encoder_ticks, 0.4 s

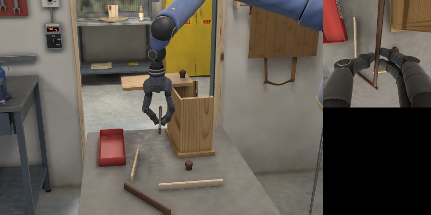R joints 110 15 -119 92 -66 21 -18, 797 3 200, -5 1 -100, -100 -8 5, 5, tips 0 -14 176, 15 13 177, -15 13 178. Torso joints 792. Base. Camera 668 1509 797, 8 -94 -34, -100 -8 -1
3303,2214,693,3095,1300,2291,1842,5,0,-14,176,15,13,177,-15,13,178,792,0,0,2048

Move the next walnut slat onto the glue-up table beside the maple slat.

3224,2162,671,3012,1332,2253,1862,0,0,1,170,15,5,174,-15,-1,172,793,0,0,2048
